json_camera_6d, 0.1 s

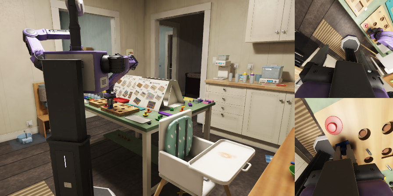R -331 72 1690, 0 97 23, 82 -13 55, 19. L -601 -324 1613, 0 97 23, 98 4 -18, 94. Base. Camera 504, 0 -97 -22
{"right": {"position": [-0.331, 0.072, 1.690], "rotation": [-0.569, -0.188, 0.801, 0.822, -0.129, 0.554], "gripper": 0.019}, "left": {"position": [-0.601, -0.324, 1.613], "rotation": [0.184, -0.223, 0.957, 0.983, 0.037, -0.180], "gripper": 0.094}, "base": [0.000, 0.000, 0.000]}

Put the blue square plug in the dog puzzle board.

{"right": {"position": [-0.331, 0.072, 1.689], "rotation": [-0.569, -0.188, 0.800, 0.822, -0.129, 0.555], "gripper": 0.035}, "left": {"position": [-0.601, -0.324, 1.614], "rotation": [0.184, -0.222, 0.957, 0.983, 0.037, -0.180], "gripper": 0.094}, "base": [0.000, 0.000, 0.000]}
